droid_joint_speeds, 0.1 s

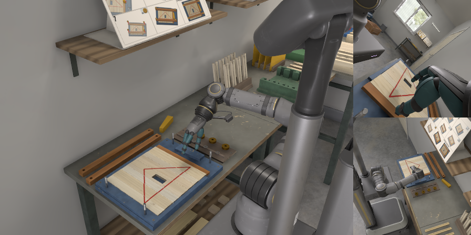R joints 97 76 96 109 -21 80 -82, 361 -57 96, 1 31 -95, 0 95 31, 44, tips 13 0 105, 12 74 106, 5 37 62. Torso joints 418. Base. Camera -221 674 807, 56 -64 -53, -75 -66 -1

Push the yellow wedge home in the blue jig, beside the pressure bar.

[-0.53, -0.29, -0.23, -0.35, -0.08, -0.64, 0.53, 0.63, 0.000, 0.039, 0.002, -0.005, -0.061, -0.005, 0.000, 0.000, 0.000, 0.000, 0.000, 0.000, 0.00]
